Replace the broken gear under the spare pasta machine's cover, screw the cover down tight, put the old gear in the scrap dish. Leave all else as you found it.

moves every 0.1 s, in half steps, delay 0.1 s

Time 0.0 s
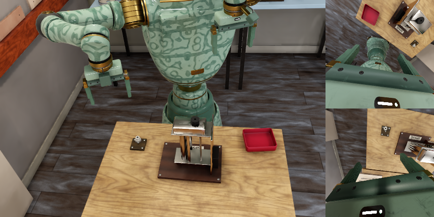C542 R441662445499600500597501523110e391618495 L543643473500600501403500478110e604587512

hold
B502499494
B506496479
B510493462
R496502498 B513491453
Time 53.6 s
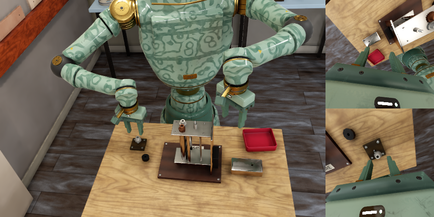C542 R449726466500600500405500531041e386664500 L536680429500600500436500577057e593631475

L430502514501462502500
L428502515500462500494
L429502517500464500500
L431500515498464501495
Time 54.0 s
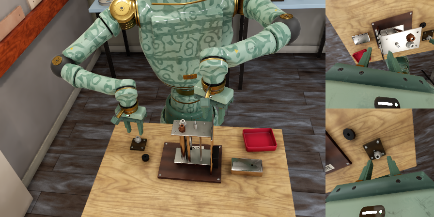C542 R449726466499600500405500531041e386664500 L521681432501600500417501556045e582628472

L431500515499464503500
L430500514501464502495
L434500513500466500500
L441500513500470500500
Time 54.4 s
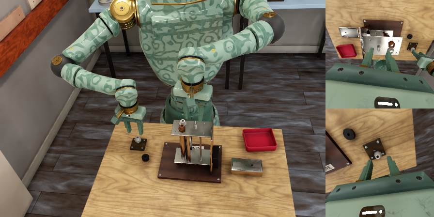C542 R449726466499600500405500531041e386664500 L506681435500600500405500531035e570625471

L457500512498478501500
L471500507498484501500
L487500502
L496500501
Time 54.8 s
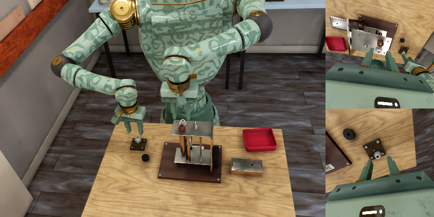C542 R449726466500600500405500531041e386664500 L498682437500600500401500516035e561623472

L501500502500500500500
L501498502
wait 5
L501500502
L502500503
hold
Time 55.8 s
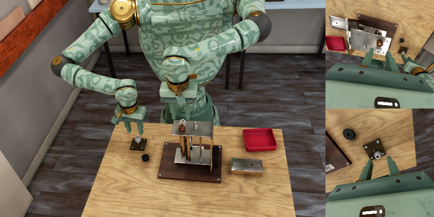C542 R449726466500600500405500531041e386664500 L497682437500600500401500516035e560623472

hold
R505518497500494500495 L500510493
R508538494500490500485 L501524487500500500495
R506540494 L503534486
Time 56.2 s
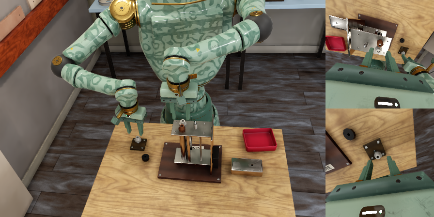C542 R450727465500600500404500529036e387665500 L498682436500600500401500516035e560624472

R503530498499498498484 L502534489500500500496
R501518502 L499528496
L500520500
L499512498
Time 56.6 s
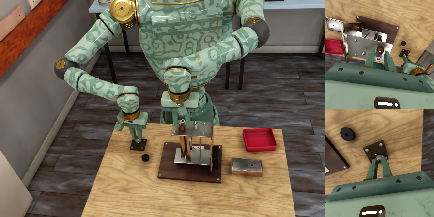C542 R451733464500600500404500527015e389667500 L498689434500600500401500516026e559629471

hold
hold
L500498500500500500484
hold
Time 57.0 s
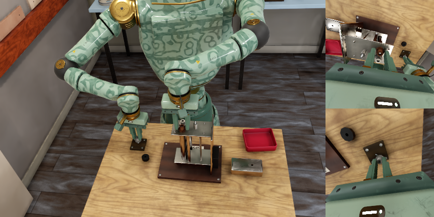C542 R451733464500600499404500527015e388667500 L498691434500600500401500516026e559630471

hold
hold
hold
L500500500500500500505
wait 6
L501500497
hold
hold
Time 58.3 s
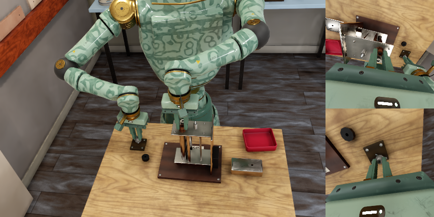C542 R451733464500600499404500527015e388667500 L498691434500600500401500516015e559630471

R499490503 L501484497
R499464503 L502464499
R505428497 L511444502498502501500
R512406492 L526438506498506501500
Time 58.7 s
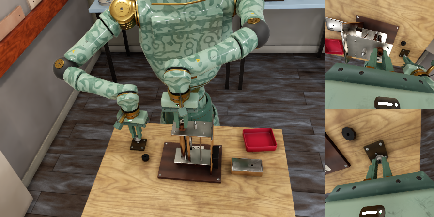C542 R450729464500600500404500527015e388666500 L498688434500600501401500516015e559628471

R520398484501498502500 L556458518500512500500
R529398475503496501500 L586486527502518499500
R538396470503496501500 L602498530502522499500
R538398467501496502500 L603500531502524499500
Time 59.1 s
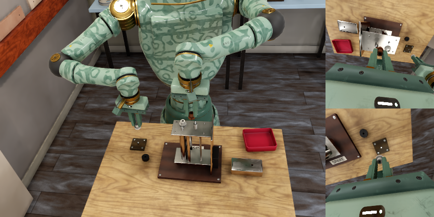C542 R454709461500600500403500525015e389657493 L509679437500600499403500524015e573622472

R541400465500496500500 L603500534502524499500
R546408464500496500500 L603502534502524499500
R559424458500496500500 L603506531502526499500
R572440449500494500500 L602514530502526499500
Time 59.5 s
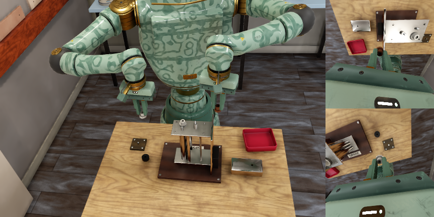C542 R463687454500600500402500522015e398645481 L531679444500600499409500541015e596623477

R583468444500494500500 L595532530502528499500
R589490442499494498500 L587552528502530499500
R586504452497494499500 L575570524502530499500
R575508464497496499500 L562584521501530497500
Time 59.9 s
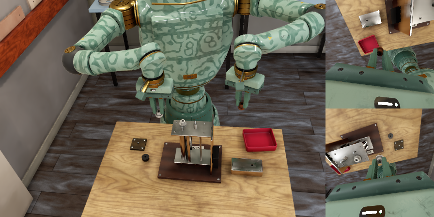C542 R481679442500600501402500518015e416640469 L551685450500600500419500559015e614629486

R555508477 L550590517499530498500
R537508490 L544592516500528500500
R518506498 L542594515500528500500
L541594514500526500500
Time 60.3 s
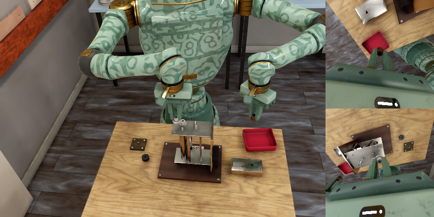C542 R493680436500600500401500516015e429640465 L563705454500600500435500576015e623643494

L531582510499520498500
L523572509499514498500
L511554505
L504534502498502501500
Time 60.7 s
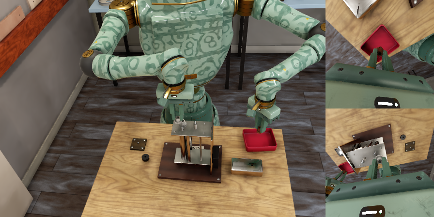C542 R494681436500600500401500516015e429641464 L570723456500600500447500585015e626653499

L500514500
L501504502500500500500
hold
L498498501
hold
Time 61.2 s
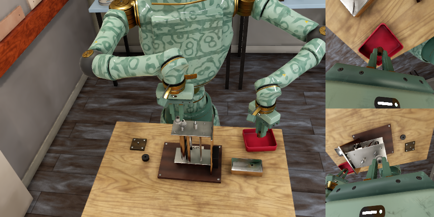C542 R494681436500600500401500516015e429641464 L571728456500600500448500586015e625656500

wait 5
R499498503
hold
hold
hold
R502500499 L499500503
R504500495500498500500 L499504503
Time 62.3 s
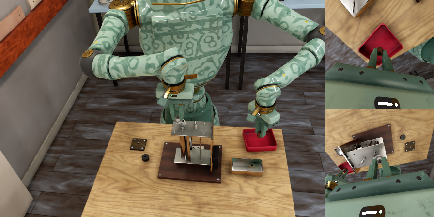C542 R494681436500600500401500516015e429641465 L571728456500600500448500586015e625656500

R506500494 L500508500
R507500493 L500508500
R507500493 L498508501
R507500493 L499508503
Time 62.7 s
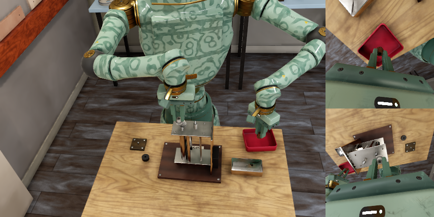C542 R495681435500600500401500515015e431641464 L571729456500600500448500586015e625656500

R507502493 L501508502
R506502494 L500508500
R505504497 L500508500
R502508499 L500508500
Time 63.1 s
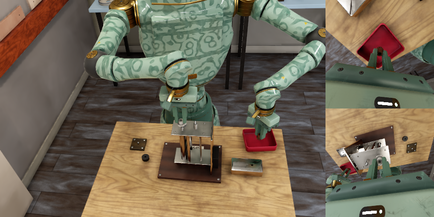C542 R497681433500600500401500515015e433641464 L571731456500600500448500586015e625657500

R500510500 L500508500
R498510501 L498508501
R499510503 L499508503
R501510502e501516502 L501508502
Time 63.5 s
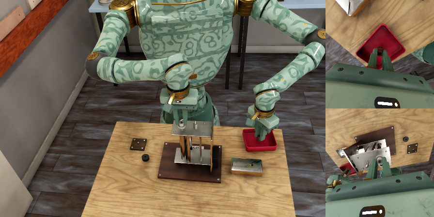C542 R497683433500600500401500515015e433643464 L571733456500600500448500586015e624658500

R501512502 L501508502
R499514503 L500508500
R498510501 L500506500
R499510503 L498506501
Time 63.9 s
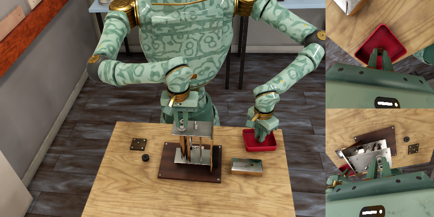C542 R497686433500600500401500515015e433646464 L571735456500600500448500586015e624659500

R499508503 L498506501
hold
hold
hold
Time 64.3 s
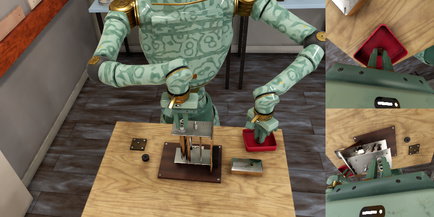C542 R497687433500600500401500515015e433647464 L571737456500600500448500586015e624660500

R499502503 L501502502
R499502503500498500512 L501504502500500500512
hold
R500502500
hold
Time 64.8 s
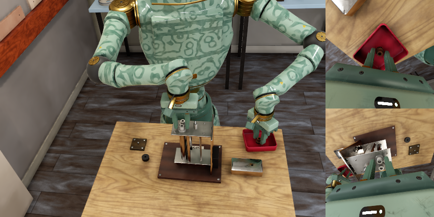C542 R497688433500600500401500514027e433647464 L571737456500600500448500586027e624660501

R498496501 L498496501
R497480502 L498476501
R488464503500502500509 L498454497500502500508
R457470512 L490448482500512500500
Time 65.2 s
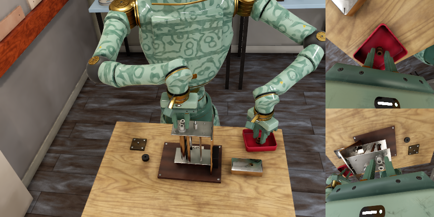C542 R497686433500600500401500514027e433646464 L570735456500600500448500586027e624660500

R424486520500500500509 L479456466500524500511
R405498523 L467476452500532500500
R400504524500500500507 L465494444500536500512
R408522524 L464504443500538500500
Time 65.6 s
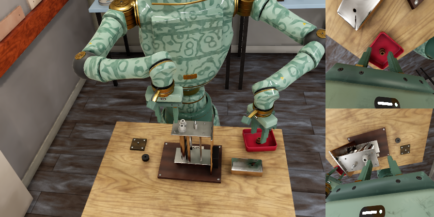C542 R483683436500600500401500515045e419643468 L567727449500600500462500593046e621656495

R415544521 L465504441500538500511
R434568516e449554542 L465504441499538498500
R453588513 L464504443499538498509
R471598507 L467504448498536501500
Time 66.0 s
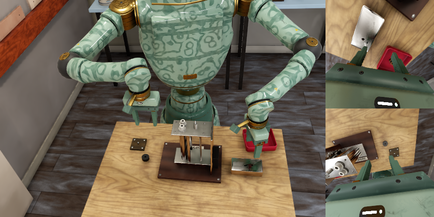C542 R465691441501600500401501515052e404650477 L559728437500600501490499599069e609659487

R483598504500500500503 L473504453498530501504
R489598502 L480504467497522499500
R491598504 L487502480499514498500
R492584503 L494500492500506500500
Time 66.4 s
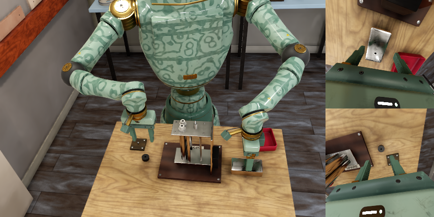C542 R461713441500600501401500515055e402664483 L553729427500600500513500599082e598660481

R495570503 L498498497
R499550503
R500534500498502501500
R500514500
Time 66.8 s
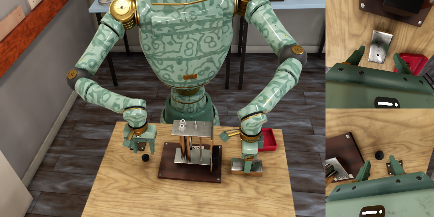C542 R460729442500600501401500515055e403672487 L552729425500600500515500599082e596660481

hold
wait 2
R500500500
hold
hold
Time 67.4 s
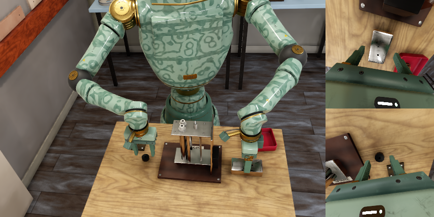C542 R460731442500600500401500516055e404673488 L552729425500600500515500599082e597660481

hold
L503514501
L503528501500500500493
L500534500
L500534500499500498496
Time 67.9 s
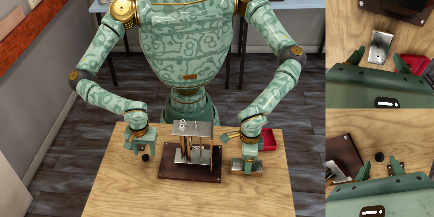C542 R460731442500600500401500516055e404673488 L552732425500600501515499599075e596662481

L500528500
L501522502
hold
L500502500
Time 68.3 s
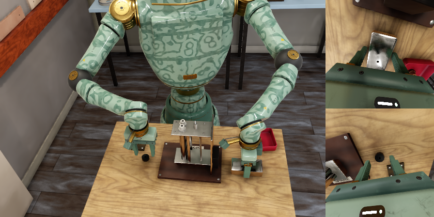C542 R460731442500600500401500516055e404673488 L552738425500600500515500599071e594665481

hold
L499498503500500500481
hold
hold
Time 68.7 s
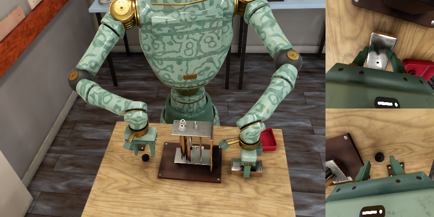C542 R460731442500600500401500516055e404673488 L552739425500600500515500599058e594665482

L500500500
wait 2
L500478500
L500452500
L500422500
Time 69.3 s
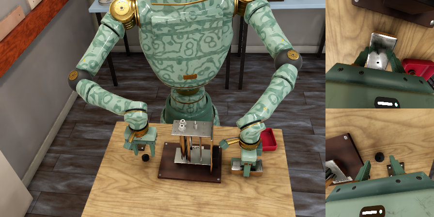C542 R460731442500600500401500516055e404673488 L552737425501600500515500599058e594665481

L497404502
L494394502
L492392503501500502500
L492388503
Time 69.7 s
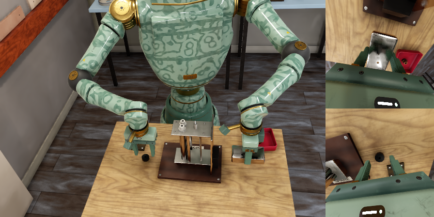C542 R460731442500600500401500516055e404673488 L552718425501600500515500599058e599655480

L491390504
L485390503
L477394506
L455408511
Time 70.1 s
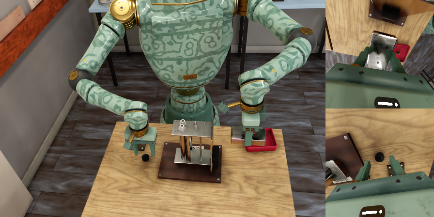C542 R460731442500600500401500516055e404673488 L550695426500600500515500599058e600642478

L431426515
L411454519
L399480522
L395496523
